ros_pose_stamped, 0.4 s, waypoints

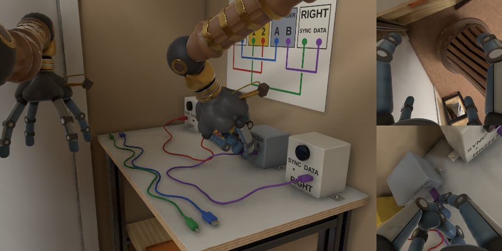R 639 -121 853, 55 -15 -82, -79 22 -57, 0, tips 0 18 151, 10 3 179, 0 -24 109, -11 2 179. L 313 247 861, -7 -15 -99, 11 -98 14, 195, tips 0 110 179, 110 0 179, 0 -110 179, -110 0 179. Base. Camera 1 -575 1127, 68 69 -26, 71 -70 0
right_pose: {position: {x: 0.6385, y: -0.1214, z: 0.8531}, orientation: {x: -0.578, y: 0.759, z: -0.237, w: 0.183}}
right_gripper: {position: 0.0000}
right_thumb: {thumb_x: 0.0000, thumb_y: 0.0183, thumb_z: 0.1508}
right_index: {index_x: 0.0097, index_y: 0.0026, index_z: 0.1789}
right_middle: {middle_x: 0.0000, middle_y: -0.0238, middle_z: 0.1094}
right_ring: {ring_x: -0.0110, ring_y: 0.0022, ring_z: 0.1790}
left_pose: {position: {x: 0.3129, y: 0.2473, z: 0.8613}, orientation: {x: 0.995, y: 0.054, z: -0.038, w: 0.073}}
left_gripper: {position: 0.1954}
left_thumb: {thumb_x: 0.0000, thumb_y: 0.1098, thumb_z: 0.1788}
left_index: {index_x: 0.1099, index_y: 0.0000, index_z: 0.1788}
left_middle: {middle_x: 0.0000, middle_y: -0.1099, middle_z: 0.1788}
left_ring: {ring_x: -0.1099, ring_y: 0.0000, ring_z: 0.1788}
base: {forward: 0.0000, left: 0.0000, turn_left: 0.000}

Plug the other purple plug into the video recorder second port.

right_pose: {position: {x: 0.6444, y: -0.1246, z: 0.8528}, orientation: {x: -0.577, y: 0.759, z: -0.239, w: 0.184}}
right_thumb: {thumb_x: 0.0000, thumb_y: 0.0228, thumb_z: 0.1456}
right_index: {index_x: -0.0034, index_y: 0.0010, index_z: 0.1709}
right_middle: {middle_x: 0.0000, middle_y: -0.0257, middle_z: 0.1125}
right_ring: {ring_x: 0.0019, ring_y: -0.0010, ring_z: 0.1714}
left_pose: {position: {x: 0.3131, y: 0.2471, z: 0.8613}, orientation: {x: 0.995, y: 0.054, z: -0.038, w: 0.073}}
base: {forward: 0.0002, left: 0.0000, turn_left: 0.000}
